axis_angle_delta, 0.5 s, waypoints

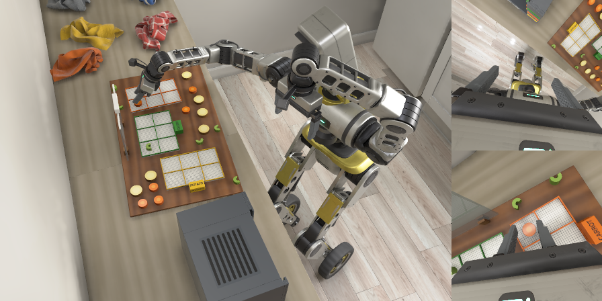R 432 -619 60, 43 -36 -83, -65 -76 0, 40. L 330 88 429, 0 0 -100, 0 -100 0, 110. Base. Camera 997 606 1330, -40 -48 -78, -77 64 0

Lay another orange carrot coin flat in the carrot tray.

right position: 7.8 16.6 1.3; rotation: 0.36 0.37 -0.86 7.0
base: 0.0 0.0 0.0
